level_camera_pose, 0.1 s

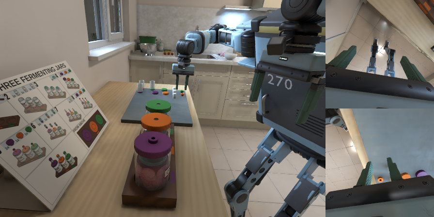R 114 288 926, -1 100 -1, -100 -1 2, 36. L 267 151 376, -1 100 0, -37 0 93, 110. Base. Camera 396, 2 41 91, 100 -5 0
R529572481499600499400499502036 L567538344499600500463500593110 B500500500

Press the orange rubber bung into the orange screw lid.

R531576494499600500400499502036 L567538344500600500463500593110
